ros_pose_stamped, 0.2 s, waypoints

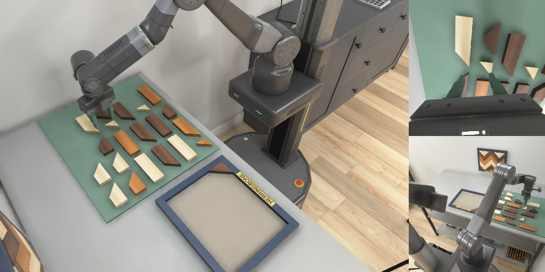R 669 -216 75, -1 0 -100, -98 -22 0, 56. Base. Camera 889 605 855, -42 -52 -74, -78 63 0
pose: {position: {x: 0.6692, y: -0.2162, z: 0.0750}, orientation: {x: 0.780, y: -0.626, z: -0.003, w: 0.001}}
gripper: {position: 0.0558}
base: {forward: 0.0000, left: 0.0000, turn_left: 0.000}

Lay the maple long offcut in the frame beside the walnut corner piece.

pose: {position: {x: 0.7092, y: -0.2938, z: 0.0700}, orientation: {x: 0.731, y: -0.682, z: -0.002, w: 0.000}}
base: {forward: -0.0001, left: 0.0003, turn_left: 0.000}
